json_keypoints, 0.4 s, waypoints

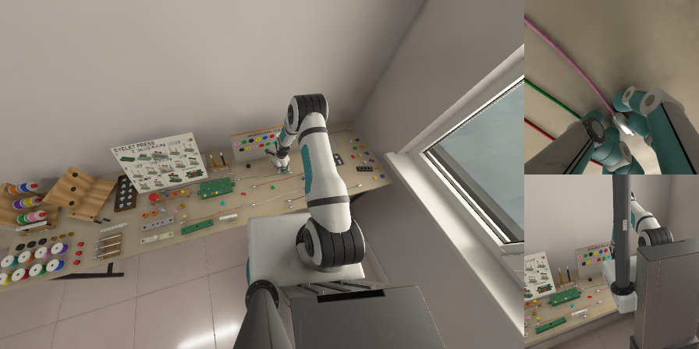R 583 18 17, 0 -2 -100, -1 -100 2, 38, tips 0 28 100, 16 -5 147, 15 21 147, -15 21 147, -16 -5 147. Base. Camera 9 182 997, 48 -4 -88, -8 -100 0
{"arm": {"points": [583.0, 20.3, 136.7, 583.9, 47.3, 16.3, 583.0, -10.4, 17.1], "thumb": [0.0, 28.1, 100.2], "index": [15.6, -5.0, 146.7], "middle": [15.5, 21.2, 146.9], "ring": [-15.5, 21.2, 146.9], "little": [-15.6, -5.0, 146.7]}, "base": [0.0, 0.0, 0.000]}

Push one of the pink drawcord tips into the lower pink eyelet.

{"arm": {"points": [583.0, 20.4, 137.0, 583.8, 40.9, 16.7, 583.2, -3.8, 17.3], "thumb": [0.0, 27.9, 100.8], "index": [15.5, -4.9, 146.7], "middle": [9.5, 13.2, 146.9], "ring": [-9.5, 13.2, 146.9], "little": [-15.5, -4.9, 146.7]}}
